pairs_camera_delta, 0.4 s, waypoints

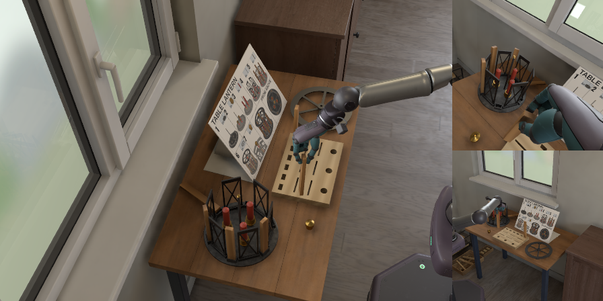R 244 30 1778, 2 82 57, -100 2 1, 0, tips 15 37 124, 16 59 125, 6 45 63, -10 43 56, -22 42 51. Base. Camera 1631, -5 -64 -77

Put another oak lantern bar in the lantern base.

position x=-87 y=+65 z=-39 rotation rx=-0.7 ry=-6.2 rz=-7.1 thumb thumb_x=+1 thumb_y=+11 thumb_z=-4 index index_x=+2 index_y=-11 index_z=-3 middle middle_x=+0 middle_y=+0 middle_z=+0 ring ring_x=+0 ring_y=+0 ring_z=+0 little little_x=+0 little_y=+0 little_z=+0 | base forward=+0 left=+0 turn_left=+0.0
